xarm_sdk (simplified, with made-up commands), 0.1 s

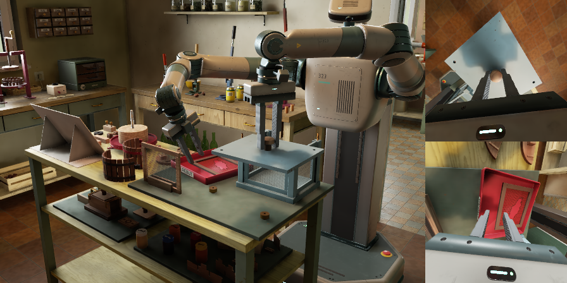R 588 -318 82, -40 9 -91, -90 18 41, 40. L 742 92 255, 0 0 -100, 89 -46 0, 32. Base. Camera 1662 681 611, -72 -62 -31, -65 76 -1
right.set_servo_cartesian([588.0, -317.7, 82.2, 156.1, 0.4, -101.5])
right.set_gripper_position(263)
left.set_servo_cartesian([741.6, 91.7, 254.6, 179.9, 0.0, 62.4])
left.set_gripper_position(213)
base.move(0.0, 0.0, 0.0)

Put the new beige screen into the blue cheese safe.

right.set_servo_cartesian([630.4, -320.2, 130.4, 162.7, 1.0, -98.4])
left.set_servo_cartesian([741.4, 92.0, 256.1, 179.8, 0.0, 62.4])
left.set_gripper_position(100)
